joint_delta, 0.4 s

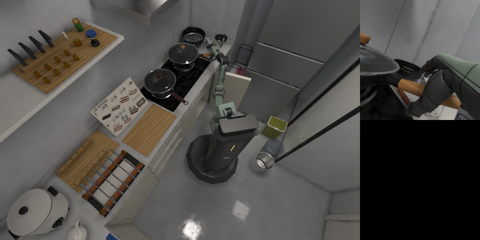R joints 16 77 89 25 -92 9, 820 -76 947, 59 26 -77, 80 -7 59, 98, tips 20 -2 149, 27 114 150, 5 115 150, -16 113 146. Torso joints 66. Base. Camera -547 399 2106, 49 -5 -87, -16 -99 -3

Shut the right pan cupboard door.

R496611426497467517468t499517500i500483500m500482500r500483500 B500500500
